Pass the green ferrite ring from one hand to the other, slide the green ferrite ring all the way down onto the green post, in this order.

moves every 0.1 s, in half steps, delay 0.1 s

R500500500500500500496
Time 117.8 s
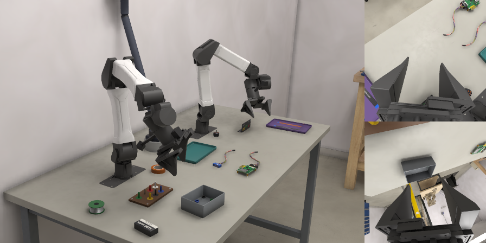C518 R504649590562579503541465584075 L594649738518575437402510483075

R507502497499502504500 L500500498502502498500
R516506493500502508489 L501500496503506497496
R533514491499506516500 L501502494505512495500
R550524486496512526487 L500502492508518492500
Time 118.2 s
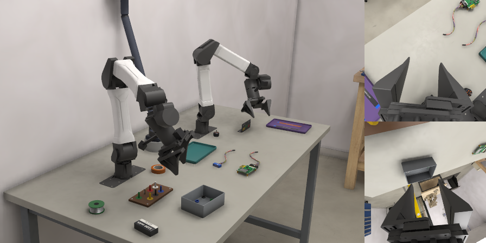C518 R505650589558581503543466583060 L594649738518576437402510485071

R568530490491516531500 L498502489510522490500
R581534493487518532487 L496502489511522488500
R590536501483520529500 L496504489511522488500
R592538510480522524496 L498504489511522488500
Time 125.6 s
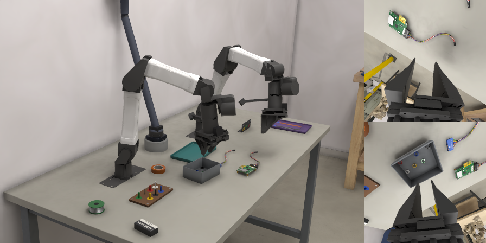C518 R526655635509599509586488549028 L584650681496595470534529589046

R495494468534522501500 L459510442504536491495
R494496470534522501500 L457510444504536491500
R492498470536524502500 L453510445504536491500
R493500468535524499500 L449510450505536489500
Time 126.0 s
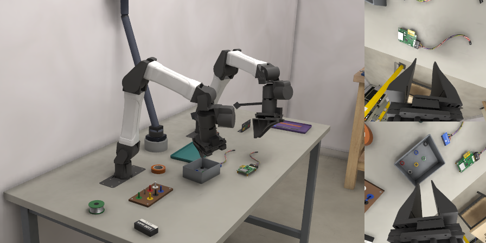C518 R525654629511595529593480532028 L577651670496596473556525579041

R493496466534524495500 L447512454505536489496
R496494464534524493500 L445512453504536491500
R496492460532526493500 L444512455504536491500
R495490458530526492500 L441512459504536491500
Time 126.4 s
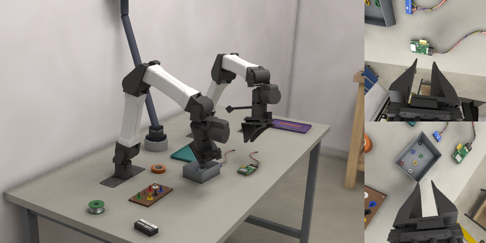C518 R525652622520586547595472511028 L567652660496597475575519564037

R495486456531528490500 L435514461505536489496
R496484452530526486500 L432516463503536488500
R497478448528528484500 L430518464502536490500
R494474443526528483500 L428518464502536490500
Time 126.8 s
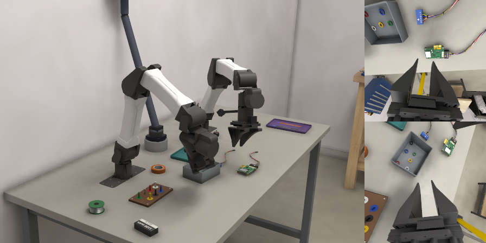C518 R524649613536574557593465488028 L555654653497597477589513544033

R494472443524528483500 L428518466502536490493
R492472441522528482500 L424520471502536490500
R491472439521530480500 L424524475503536488500
R485472435521530480500 L425526478503536488500
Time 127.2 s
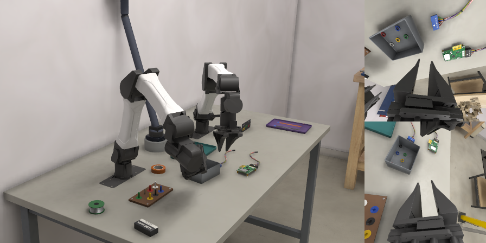C518 R523644602554560559584459464028 L540656646498597478597507522026

R484474433519530478500 L430526481504534491500
R478480434519532480500 L445522488504526493500
R473486437519532480500 L461516491503518495500
R468490438519530480500 L479510495
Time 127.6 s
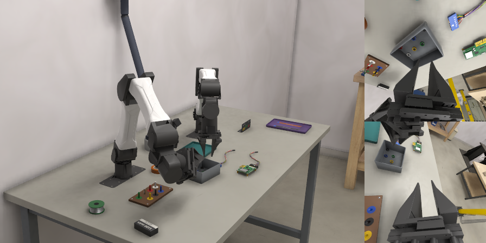C518 R520640590573544552568454443028 L528660642499598479600501501026

R468494442518528481500
R473498453514522485500
R480498469509516488500
R489498483
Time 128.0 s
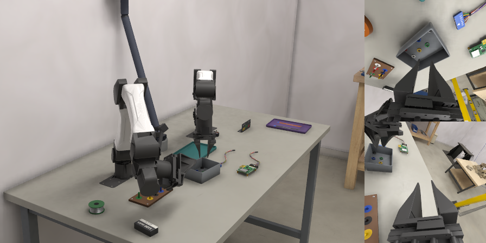C518 R515638579586531541551453428028 L525660642499598479600500498026

R495498495507504497500
hold
hold
L508512500500502502500
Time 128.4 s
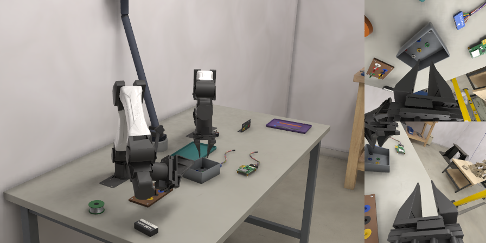C518 R514638577588528538547453426028 L525660642499598479600500498026

L512516501501502504500
L509530504503504507500
L508536502
L505544503501502504500
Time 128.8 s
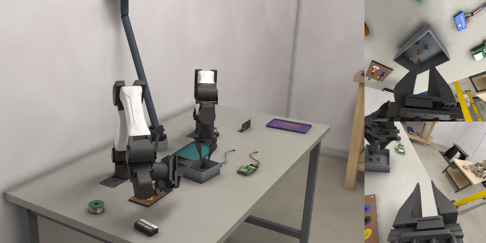C518 R514638577588528538547453426028 L526665642496598480600503496026

L505536503
L504520501
L504506499
L502496498
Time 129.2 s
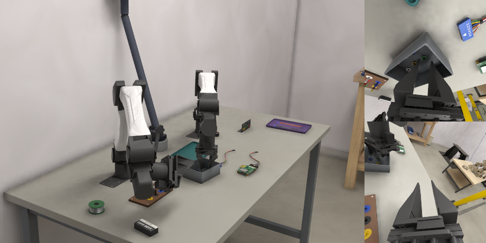C518 R514638577588528538547453426028 L526674642495598482600504496026

L502492498
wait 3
L496488499496502499500
L492488500495504497500
L494490501
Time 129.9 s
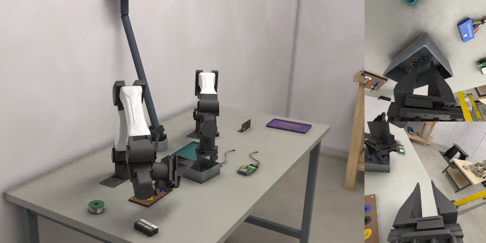C518 R514638577588528538547453426028 L526674643495598481600504495026

L491492502494504499500
L491496502
L494500501
L497500497
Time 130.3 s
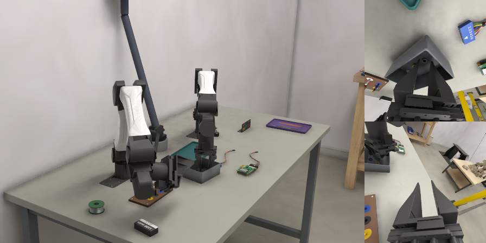C518 R514638577588528538547453426028 L525675643496598480600503494026

L498498498
hold
hold
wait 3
L498494500498500500496
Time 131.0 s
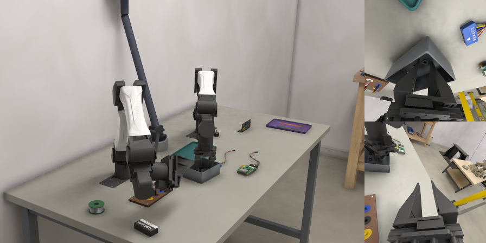C518 R514638577588528538547453426028 L525676643496598480600503494026

hold
L498494500498502500496
hold
L498494500498500500496
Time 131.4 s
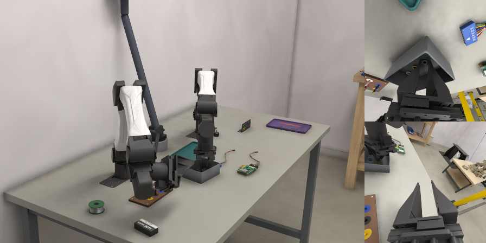C518 R514638577588528538547453426028 L525676643496598480600503494018

hold
L498494500498500500496
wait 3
L498494500498502500497
L498494500498502500497
L498494500498500500497
L498494500498500500497
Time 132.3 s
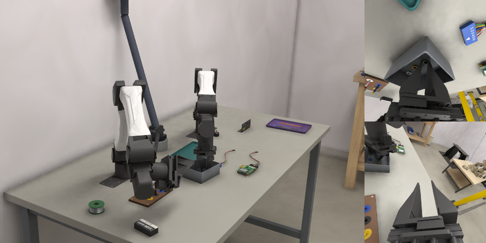C518 R514638577588528538547453426028 L525676643496598480600503494013

L498494500498500500497
R497494495502502498500 L498490500498502500497
R492486490500504498500 L498482500500502498497
R486480481500508500500 L500464498500500500506
R476480470500512502500 L502444492498498502500
R466486466500516502500 L501440486495496503500
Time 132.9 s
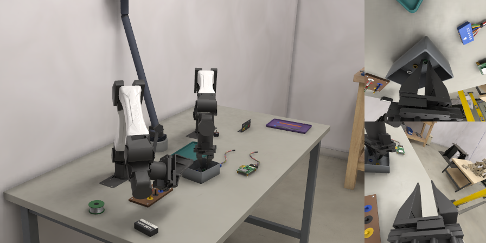C518 R512637576589528537546454424028 L525673644496598481600503494013

R461496463502518502500 L498446481492492507500
R457500464503518503500 L496456471487488512500
R457498464505516503500 L496464460480484516500
R456498466505516503500 L497470450476482517500
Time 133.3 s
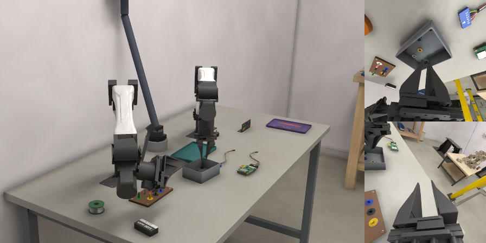C518 R506636569592528527538456419028 L525661640493596473600506497013

R454500465505516503500 L495470446471482518500
R459502473503514503500 L494468441471482522500
R471502481503510503500 L495470439470482524500
R497504497503500503500 L498472436470484524500
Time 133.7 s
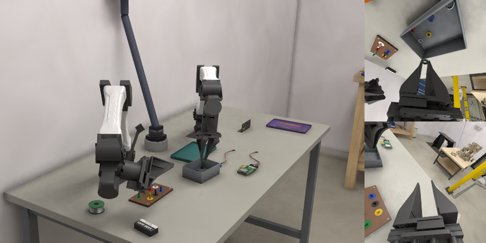C518 R498635563594528518529458414028 L524658630486589458598519507013

R521504515502490502500 L498478436470484524500
R535504526502484502500 L499484438472484525500
R544504534502480502500 L501496439476486525500
R545502536502480502500 L501498439476488527500
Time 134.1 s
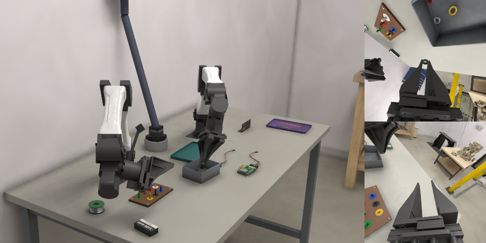C518 R500635565593529522532459415028 L523656617478577440592536513013

R543500538500482502500 L503498441476490527500
R541500538500482502500 L504502446478490528500
R541500540500482502500 L506504452480492528500
R538498541500482502500 L507504459479494530500
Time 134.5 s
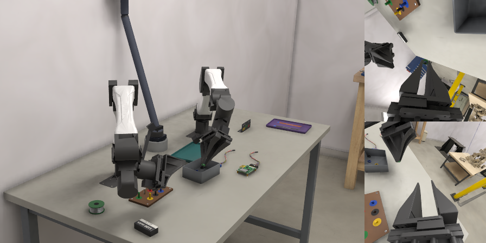C518 R508635571590529533543460419028 L523652605471560425584554510013

R537498545498482502500 L510502463479496530500
R535496545498482500500 L511494470477498530500
R533496546498482500500 L511488476476500527500
R531494544498482500500 L514486485476504527500
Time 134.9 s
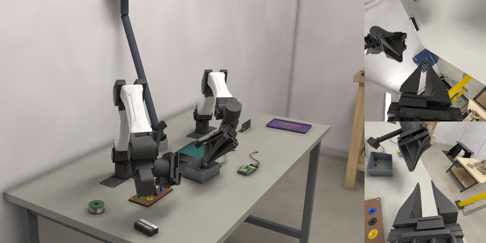C518 R515635579585529544552460425028 L525648598464540416571570502013

R531492544497484497500 L514484493476506527500
R530490541497488497500 L514484501476508525500
R528492539497492497500 L514486511478510524500
R525494534 L513490517479512522500
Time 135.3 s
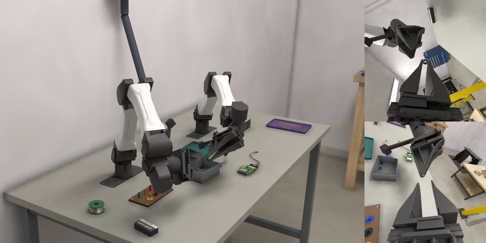C518 R521635587580529552560459431028 L527641596456516412558580486013

R524494532500498498500 L511492525481514520500
R519490527 L509500526484514515500
R514490519 L507506524490510510500
R508490512 L506512518494506507500
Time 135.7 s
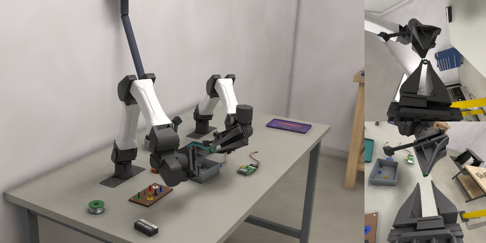C518 R526635592579530554561459433028 L529636599448497415546583469013

L504516509
hold
hold
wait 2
R504492509
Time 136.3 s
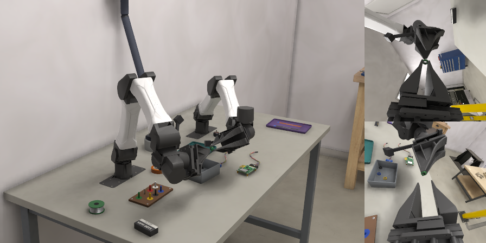C518 R526634593579530553561459433028 L529635601446493416543583465013

R507492514500498498500
R512492519
R513490523
R511490523
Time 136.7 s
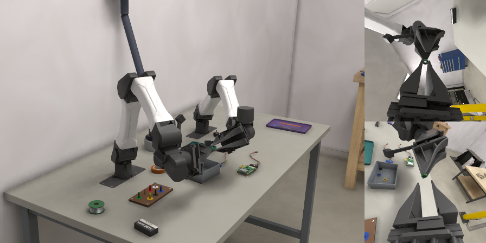C518 R528634595579530554562459433028 L529635601446493416543583465013

R508490518
R506492511500498498500
hold
hold
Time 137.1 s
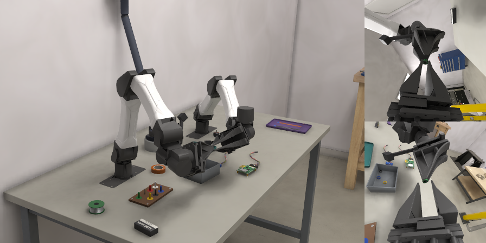C518 R529634598578530554562459433028 L529635601446493416543583465013

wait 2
R503496505
R505496507
R506498510
R506496511500500500500
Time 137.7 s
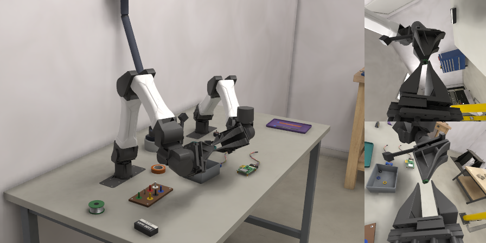C518 R530634598578530554562459434028 L529635601446493416543583465013

R504496511
R504494509
hold
hold
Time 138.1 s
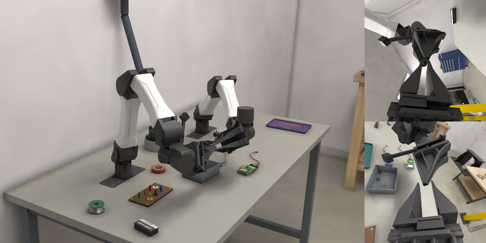C518 R531634599578530554562459433028 L529635601446493416543583465013

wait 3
R499496506500498498494
hold
R501496504500500498494
hold
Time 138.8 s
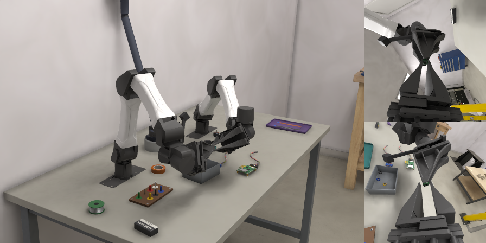C518 R531634599578530555562459434022 L529635601446493416543583465013

R499496504500498500494
hold
R501496504500498498496
R502496502500500498500
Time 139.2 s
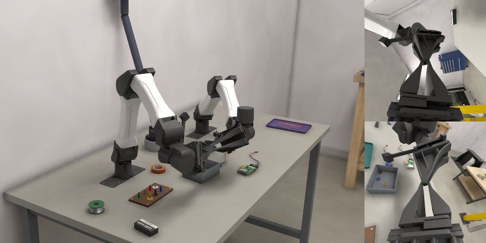C518 R530634599578531555563459434013 L529635602445493417543583464013

R502496502500500498496
R501496504500500498504
hold
hold
L504516499504500501515
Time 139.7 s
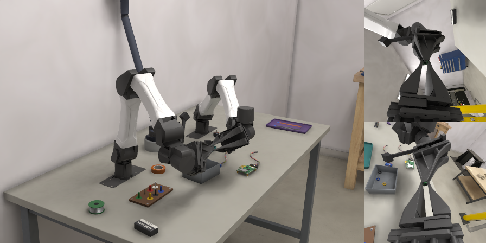C518 R531634599578531554562459434013 L529635602445493417543583464013

hold
L502516498
hold
L504512499
L505502503500500500500
L507490508498500500500
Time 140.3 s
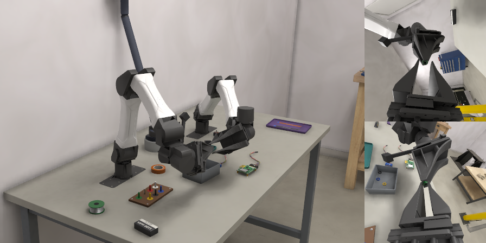C518 R531634599578531554562459434013 L529635602445493417543583465028

L511490515
L513490517
L511484517
L508476512
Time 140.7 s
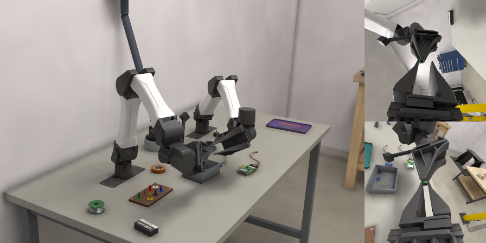C518 R531634599578531554562459434013 L531637604445494417543584466028

L504474509
hold
hold
hold
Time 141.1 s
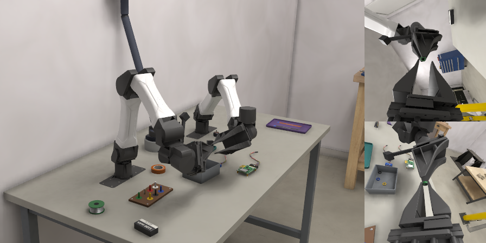C518 R531634599578531554562458434013 L531636604445494417543583465028

hold
R495502495498500500500 L509482514
R488506489495500503500 L518482520
R479512495488500508500 L531484525500494498500
R471518500481500512500 L542484523505486495500
R468524507472498516500 L551484519512478492500
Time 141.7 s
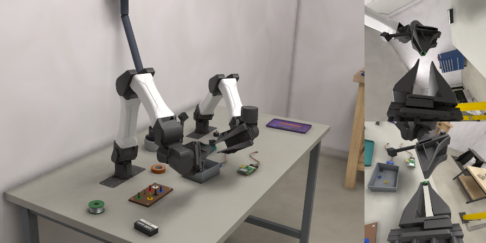C518 R529635599577534554563458435013 L535636607446494416543584466028

R464528513467498519500 L554486514516474491500
R464528517465498521500 L554492516519474490500
R462530514465498521500 L551498519521474486500
R459532511467496521500 L549504527524474485500
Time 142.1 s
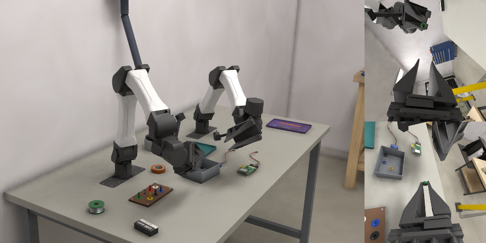C518 R522641601571553546570454445013 L544635610460506409552583482028

R455534509466498523500 L548508535526476485500
R452532506466498523500 L548510543528476486500
R451528502466498523500 L547510549528478484500
R449528499468498526500 L541510556528482484500
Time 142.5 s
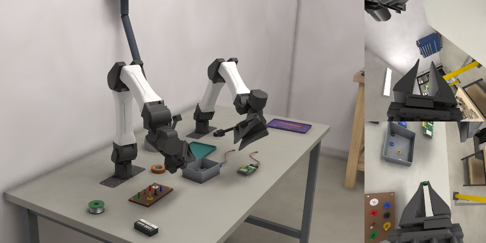C518 R515647603561572534578454457013 L553638615476525406561579505028

R447526501470498526500 L536512561528484484500
R443526500472500527500 L532514570529484482500
R441524497470500526500 L530516578531486482500
R440522493470498526500 L527514584532488483500
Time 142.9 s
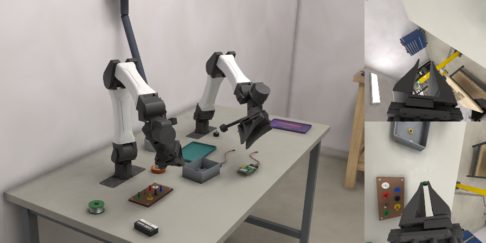C518 R505652603547586518586460468013 L561641626490545411567569527028

R441518491470498526500 L524512587532490483500
R437520490472500527500 L522512595534492483500
R434518492472500527500 L519512600534494485500
R436514492472500527500 L517510602534496485500
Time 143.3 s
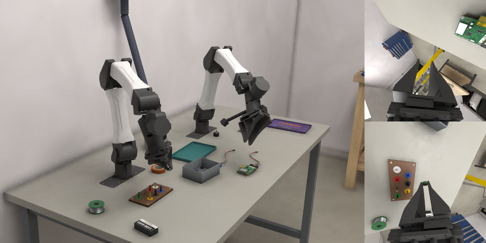C518 R494656601532595499592469476013 L565645642502564423572553545028

R437512490471502529500 L513508607534496485500
R436518486473502529500 L509506608534498485500
R434526484473502529500 L506504612536500487500
R437536486475502529500 L503500607535502489500
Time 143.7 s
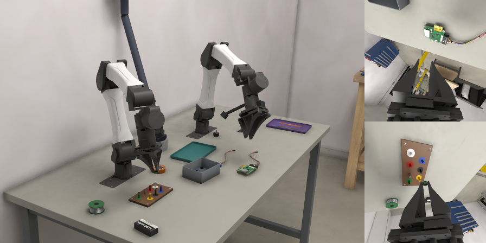C518 R482658598514597480596482480013 L568647661511579439575534557028

R442542485478502528500 L500496602533502489500
R452540487483502523500 L498494584526502491500
R467530493488502516500 L499496559517502496500
R480516496 L501498535509502498500
